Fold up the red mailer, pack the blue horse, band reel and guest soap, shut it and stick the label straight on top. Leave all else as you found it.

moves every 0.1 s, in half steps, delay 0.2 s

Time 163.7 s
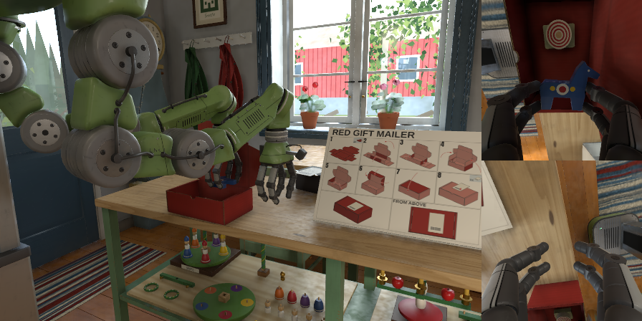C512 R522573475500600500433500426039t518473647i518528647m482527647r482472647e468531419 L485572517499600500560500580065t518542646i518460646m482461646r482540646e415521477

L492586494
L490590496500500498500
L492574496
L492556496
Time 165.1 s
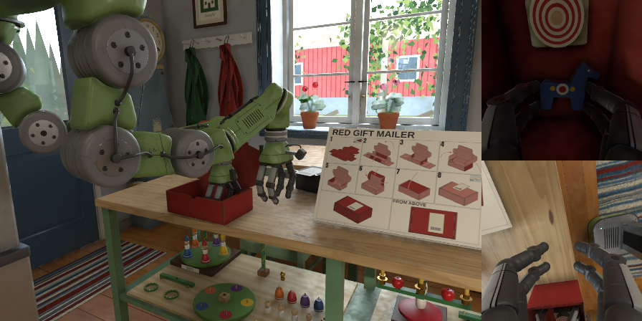C512 R522573475500600500433500426039t518473647i518528647m482527647r482472647e468531419 L484596517500600500560500580066t518542647i518460646m482460646r482541646e413532476

Lt500502500i500498500m500498500r500502500
L492494496t500503500i500497500m500497500r500503500
L492470496t500506500i500493500m500493500r500506500
L494432496t500504500e522468520
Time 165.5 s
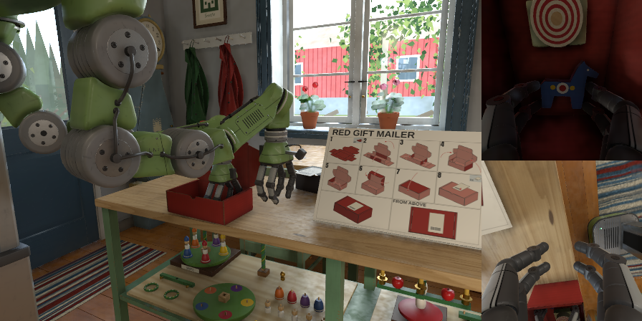C512 R522573475500600500433500426039t518473647i518528647m482527647r482472647e468531419 L484595517500600500560500580070t518544647i518458646m482458646r482543647e413532476

L492412498
L486416500
L460436517498496502500
L419458547498494502500
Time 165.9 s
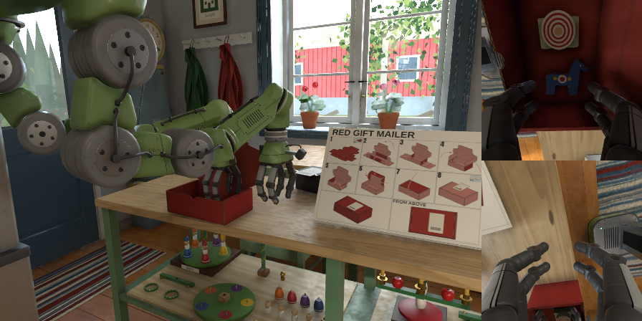C512 R522573475500600500433500426039t518473647i518528647m482527647r482472647e468531419 L484581517501600501560499580081t518548647i518452646m482452646r482548647e413529476

L387478568500492500500
L377492576500492500500
L377500574500492502500
L377502574500492502500
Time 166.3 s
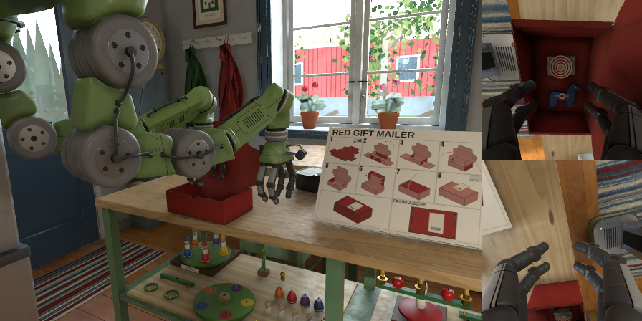C512 R522572476500600500433500426039t518473647i518528647m482527647r482472647e468531419 L464572530501600500555499583081t518548647i518452646m482452646r482548647e402528480

L377502574500492502500
L381502572500492500500
L385502570500492500500
L391502564500492502500
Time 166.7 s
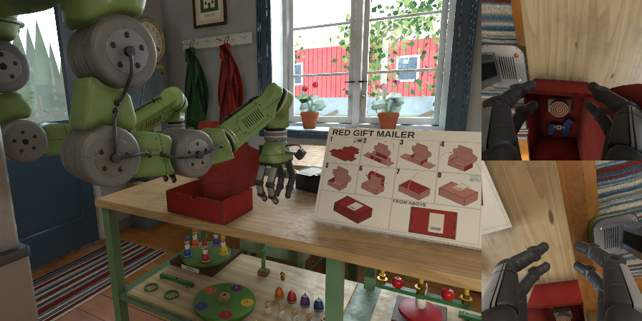C512 R522572476500600500433500426039t518473647i518528647m482527647r482472647e468531419 L439572546501600500551499586081t518548647i518452646m482452646r482548647e390530485

L417500547500494502500
L460500519
hold
hold
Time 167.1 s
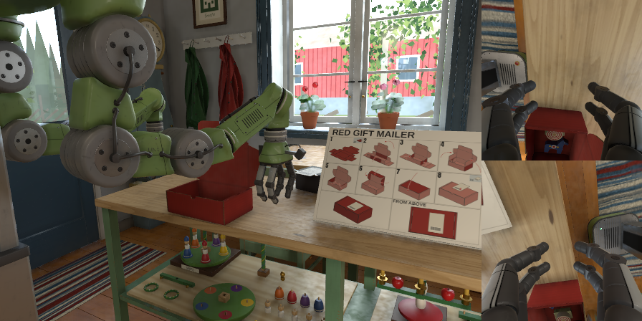C512 R522572476500600500433500426039t518473647i518528647m482527647r482472647e468531419 L422573557501600499547500588081t518548647i518452646m482452646r482548647e383530489

hold
hold
hold
L496500494
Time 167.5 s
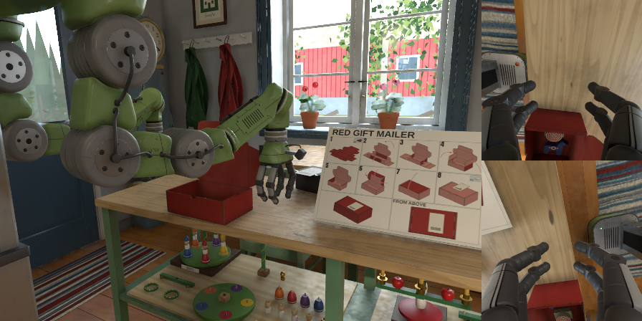C512 R522572475500600500433500426039t518473647i518528647m482527647r482472647e468531419 L423572557500600500547500588081t518548647i518452646m482452646r482548647e383530489

hold
hold
hold
R484456528508494510500t500505500i500495500m500495500r500505500 L496482496488502482500t500493500i500506500m500506500r500494500
R473412562516488522500t500504499i500494499m500494499r500506499 L494464498477506464500t500488500i500512500m500512500r500489500
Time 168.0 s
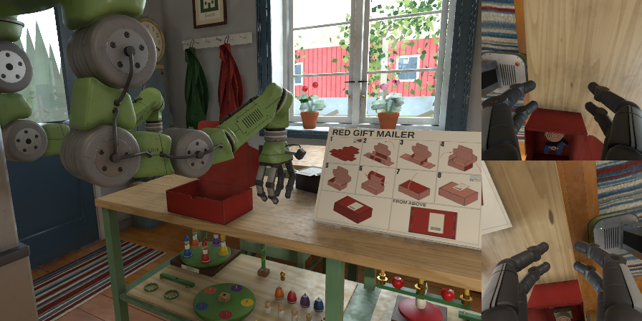C512 R522572476500600500433500426039t518473647i518528647m482527647r482472647e468531419 L423572557500600500547500588081t518548647i518452646m482452646r482548647e383530489

R475398582518488524500t500502500i500498500m500498500r500502500 L492454502473508458500t500488500i500512500m500512500r500488500
R483412586516490522500t500502499i500498499m500498499r500502499 L494456502473508458500t500489500i500512500m500512500r500488500
R497436588512492516500t500505499i500494498m500494498r500506498 L500456502473508456500t500489500i500512500m500512500r500488500
R511466584508496508500t500501500i500498500m500498500r500502500 L504460502471506456500t500488500i500512500m500512500r500488500
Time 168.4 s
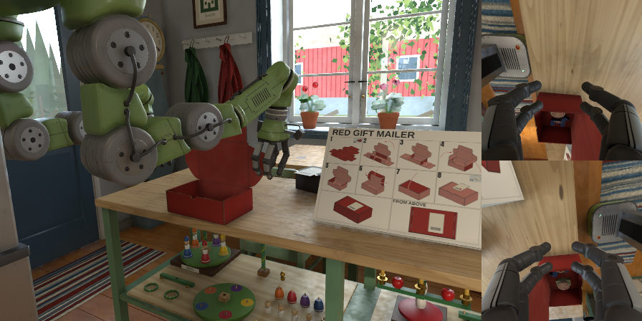C512 R518554492484598510440498420032t518476646i518524646m482523646r482476646e475514428 L423564557527595481552502585056t518536647i518463646m482464646r482537647e378521495

R517488578504498504500t500503499i500494499m500494499r500506499 L508460506473506458500t500496500i500504500m500504500r500496500e491464574
R515500572t500498501i500502501m500503501r500498501e539488561 L514462508475508460500t500495499i500507499m500507499r500493499e497470578
R485514556 L518470508479506466500t500497500i500502500m500502500r500498500
R457522539 L522476510482504472500t500496500i500504500m500504500r500495500
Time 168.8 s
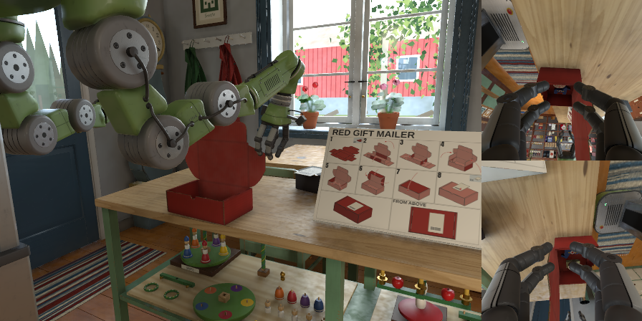C512 R521549510479597512442498419024t518479646i518519645m482519646r482481645e483506442 L426555560552576462557502582038t518526647i518473646m482473646r482527647e373514505

R460518517 L530484514488502482500t500498500r500497500
L540492517494500492500t500494498i500509498m500509498r500491498
L556500519500500498500t500499500i500501500m500501500r500499500
L568506515t500501501
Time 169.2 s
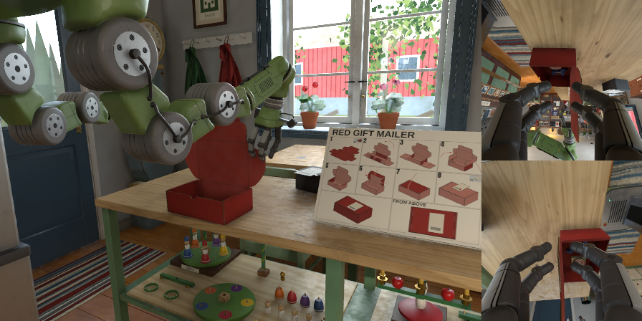C512 R515552517479597512442498419028t518477647i518522646m482522646r482478646e481508445 L432551564561564454559502580030t518523646i518476646m482477646r482523646e374510512

L562528491t500503501i500497501
L547544465502498500500
L523536462
L504508476
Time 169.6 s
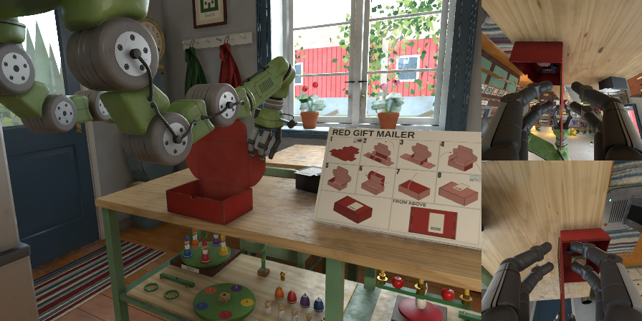C512 R516552517479597513441498419028t518477647i518522646m482522646r482478646e481508445 L447557566561564453560502580029t518522647i518478646m482478646r482522646e382512518

hold
hold
R488508504500498500500t500502500i500499500m500499500r500501500 L508500482t500498500i500501500m500501500r500498500
R480514512t500505500i500496500m500496500r500504500 L518512474502500500500t500495500i500504500m500504500r500496500
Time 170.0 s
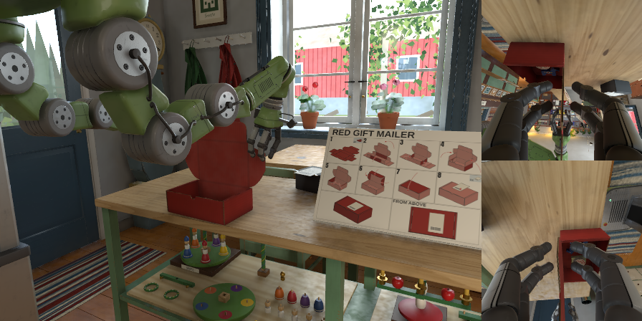C512 R515552517479597513441498419028t518477647i518522646m482522646r482478646e481508445 L448559564561564453559502580029t518523647i518477646m482478646r482522646e383515517

R478514510502498500500t500505500 L516516472
R484510504502498500500t500505500i500496500m500496500r500504500 L508510476t500495500i500504500m500504500r500496500
R488506498t500505500i500496500m500496500r500504500 L502502480t500495500i500504500m500504500r500496500
Rt500505500i500496500m500496500r500504500 Lt500495500i500504500m500504500r500496500
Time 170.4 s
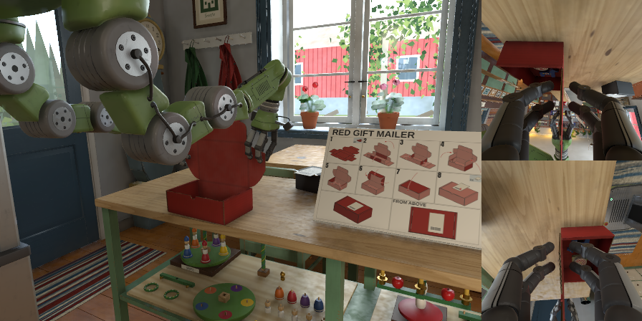C512 R512555520479597513443498418020t518483647i518518646m482519646r482482646e480510446 L452563562561564453559502580021t518518647i518481646m482481646r482518646e385518515

Rt500505500i500496500m500496500r500504500 Lt500495500i500504500m500504500r500496500
R496500494t500505500i500496500m500496500r500504500 Lt500495500i500504500m500504500r500496500
Rt500505500i500496500m500496500r500504500 Lt500495500i500504500m500504500r500496500
Rt500505500i500496500m500496500r500504500 Lt500495500i500504500m500504500r500495500
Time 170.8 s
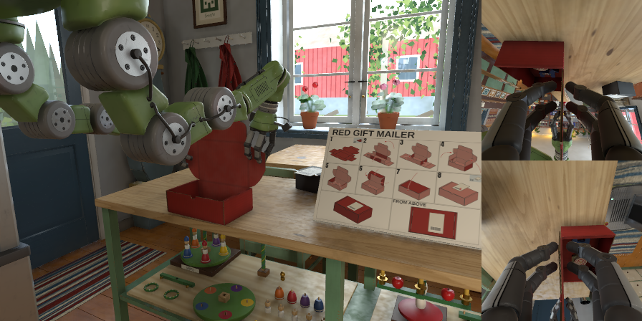C512 R512555520479597513443499418010t518488647i518514646m482515646r482486646e479510446 L452564561561564453559502580011t518512647i518485646m482485646r482515646e385519514

Rt500505499i500496500m500496500r500504500 Lt500495500i500504500m500504500r500495500
Rt500504499i500496500m500496500r500504500 Lt500496500i500504500m500504500r500495500
Rt500501500i500496500m500496500r500504500 Lt500499500i500504500m500504500r500495500
Ri500501500m500501500r500504500 Lt500499500i500501500m500501500r500498500
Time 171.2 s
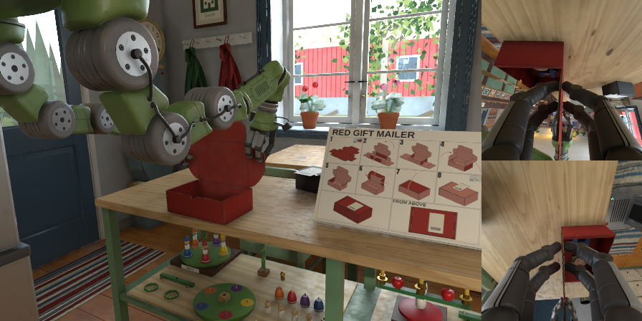C512 R512555520479597513443499418001t518493647i518510646m482511646r482490646e479510446 L452564562561564453559502580002t518507647i518489646m482489646r482509647e385519514

Rm500501500r500504500 Lt500489494i500514493m500514493r500487493
Rt500511495i500486494m500486494r500513494 L496492488t500479488i500528484m500527484r500473483
Rt500520488i500470483m500471484r500525484 L496490488t500473482i500537475m500536475r500465475
Rt500526483i500461474m500462474r500534474 Li500536476r500467477
Ri500463475m500464475r500534475 Lt500475484i500535476
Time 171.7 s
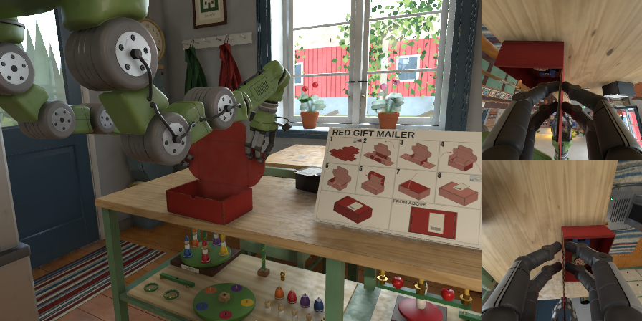C512 R512555520479597513443499418000t518495646i518509646m482509646r482495646e479510446 L452563561561564453559502580000t518504646i518491646m482492646r482505645e385519514

Rr500533476 Lm500534477
R496500492500504500500m500465476 L494492490502494498500
R494500490500516498500e512510520 L492494488502482500500
R490500488502530498500 L488496484502466500500
